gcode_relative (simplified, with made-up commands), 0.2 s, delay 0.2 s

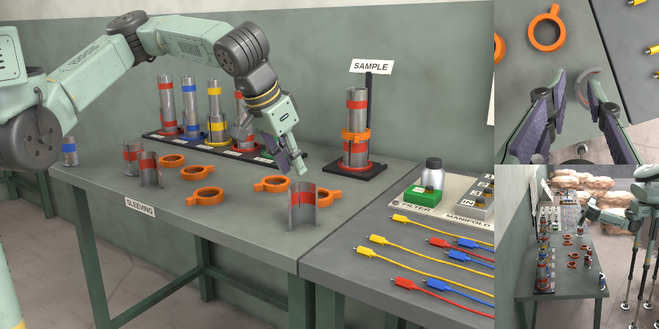R 599 -294 119, 41 -11 -90, -32 -95 -3, 23. Base. Camera -59 -756 412, 71 62 -34, 65 -76 -5

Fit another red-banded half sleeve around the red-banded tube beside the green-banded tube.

G91 G1 X0.1 Y0.7 Z-4.6
